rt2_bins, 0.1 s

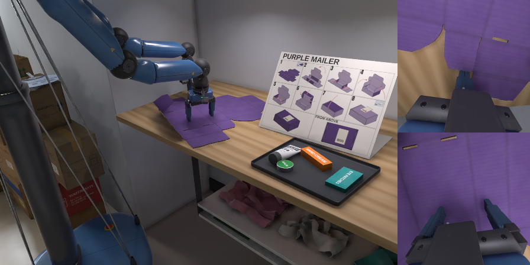R 563 -36 18, 0 25 -97, 100 1 0, 94. L 614 204 26, 0 1 -100, -100 -1 0, 0. Base. Camera 125 -1282 559, 29 86 -43, 93 -36 -9

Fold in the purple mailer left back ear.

0 128 128 128 128 128 128 0 128 126 134 117 128 129 241 128 128 128
